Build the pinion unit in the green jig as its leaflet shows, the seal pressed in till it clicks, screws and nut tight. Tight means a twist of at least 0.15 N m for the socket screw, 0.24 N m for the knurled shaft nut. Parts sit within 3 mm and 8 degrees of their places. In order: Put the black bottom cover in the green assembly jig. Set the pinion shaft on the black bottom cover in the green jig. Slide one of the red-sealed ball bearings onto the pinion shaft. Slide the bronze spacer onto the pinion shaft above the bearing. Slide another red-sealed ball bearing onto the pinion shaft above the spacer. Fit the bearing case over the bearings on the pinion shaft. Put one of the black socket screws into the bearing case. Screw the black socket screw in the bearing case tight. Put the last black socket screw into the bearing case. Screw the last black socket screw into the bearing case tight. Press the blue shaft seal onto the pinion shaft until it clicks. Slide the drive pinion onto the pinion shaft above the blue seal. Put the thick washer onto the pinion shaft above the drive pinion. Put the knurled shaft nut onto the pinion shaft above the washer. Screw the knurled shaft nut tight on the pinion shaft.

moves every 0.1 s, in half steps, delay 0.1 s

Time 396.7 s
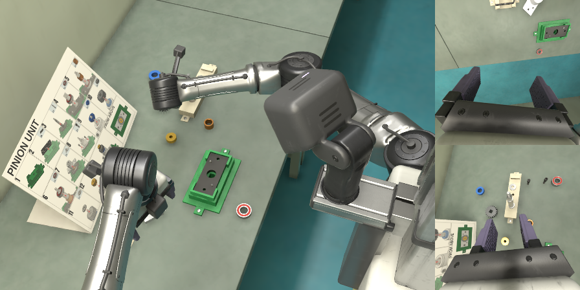C556 R448775482506571570600500491044e526741456 L446725361499600509560494580094e440700277

hold
hold
hold
hold
hold
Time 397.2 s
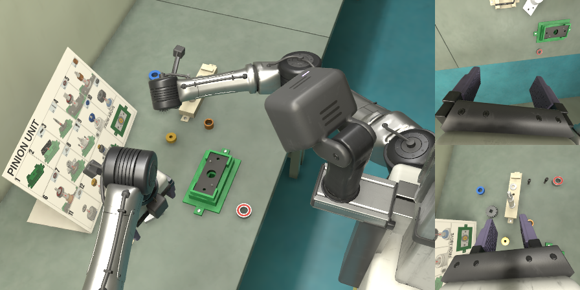C556 R448775481506571570600500492044e526741455 L446725360499600509560494580094e440699277

R502506504500494500500
R504512509502488501500
R508522517502476501500
R511534524502464501500
R516546534504452500500
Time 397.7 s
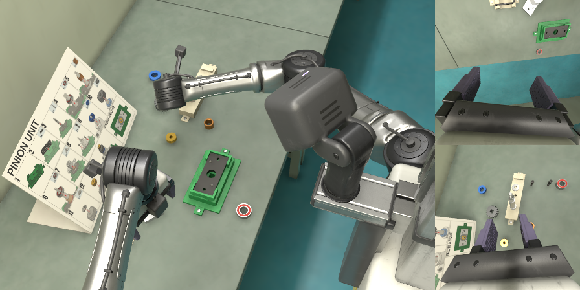C556 R448779484497570571600501504044e533742459 L446725360499600509560494580094e440700277

R518554540506444502500
R518558542505440503500
R519558541505438503500
R519556538505438503500
R518556535503440502500
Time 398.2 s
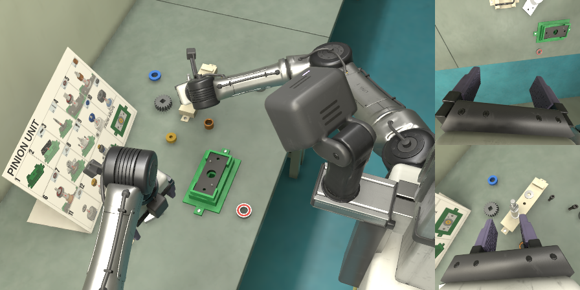C556 R453793494461567564586501552044e552743465 L446725360499600509560494580094e440700277

R513550527503446502500
R512542519503456502500
R505530510502470504500
R502520504501482503500
hold
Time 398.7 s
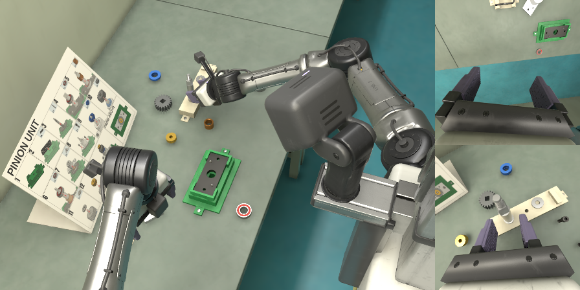C556 R456804499438564546560500580044e559743466 L446725360499600509560494580094e440700277

hold
hold
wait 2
R492502505
R486504510
R478508517
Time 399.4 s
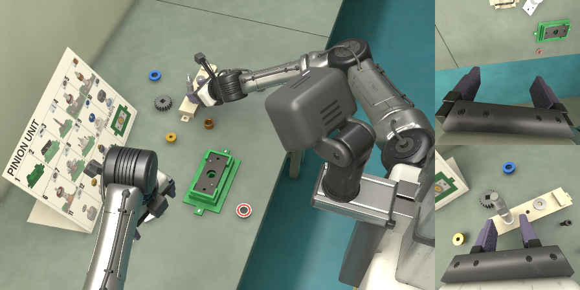C556 R454805500437564545558501581044e558743466 L446725360499600509560494580094e440699277

R474508519
R475508517
R483504513
R490502508
hold
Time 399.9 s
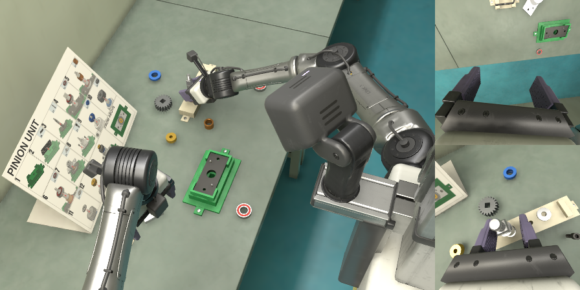C556 R449806504437564545558500581044e551745464 L446725360499600509560494580094e440699277

hold
R501500498501500498460
R500500500501500498460
R500500500500498500460
hold
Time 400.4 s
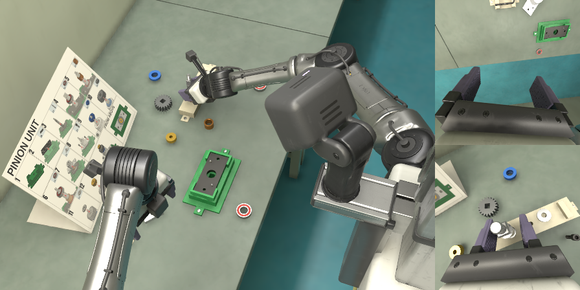C556 R449806504438564545558500581039e551745464 L446725360499600509560494580094e440699277

R502500501500500500462
hold
R500500500
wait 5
R500498500
R500492500
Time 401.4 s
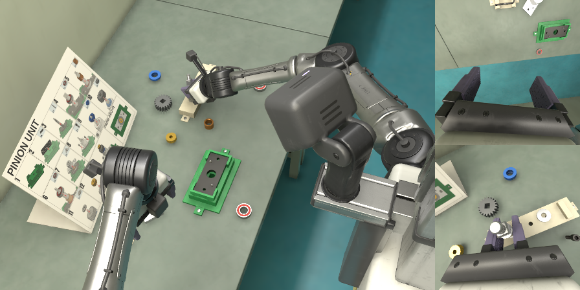C556 R449806504438564545558500581019e551745464 L446725360499600509560494580094e440700277

R500484500
R500476500
R500468500
R500462496
R504460479
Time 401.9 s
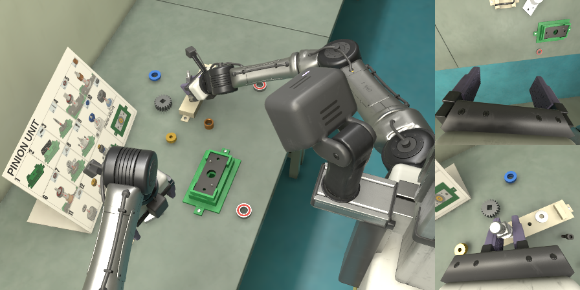C556 R449800503438564545558500581019e553742466 L446725360499600509560494580094e440699277

R510464459
R514472433
R520478413
R522484398
R523488392
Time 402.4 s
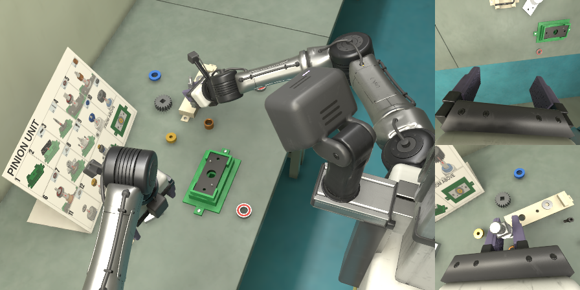C556 R454793485438564545558500581019e561739468 L446725360499600509560494580094e440700277

R523492389
R523490389
R524490390500498500500
R523490389e492508497
R522492391
